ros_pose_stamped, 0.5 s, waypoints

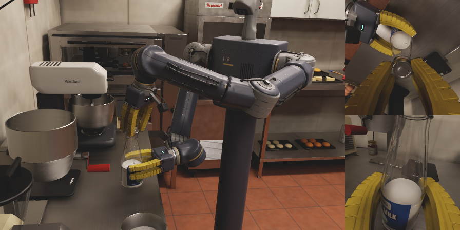R 688 -118 91, 82 -57 -7, -57 -82 0, 65. L 674 -106 222, 1 -26 -97, 100 2 1, 31. Camera 1408 526 620, -79 -52 -33, -56 83 4
right_pose: {position: {x: 0.6880, y: -0.1178, z: 0.0912}, orientation: {x: 0.699, y: -0.219, z: 0.650, w: 0.203}}
right_gripper: {position: 0.0647}
left_pose: {position: {x: 0.6742, y: -0.1059, z: 0.2225}, orientation: {x: 0.693, y: 0.709, z: -0.089, w: 0.095}}
left_gripper: {position: 0.0313}

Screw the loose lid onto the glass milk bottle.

right_pose: {position: {x: 0.6873, y: -0.1167, z: 0.0923}, orientation: {x: 0.699, y: -0.218, z: 0.650, w: 0.204}}
right_gripper: {position: 0.0554}
left_pose: {position: {x: 0.6736, y: -0.1102, z: 0.2183}, orientation: {x: 0.699, y: 0.715, z: -0.019, w: 0.022}}
left_gripper: {position: 0.0044}
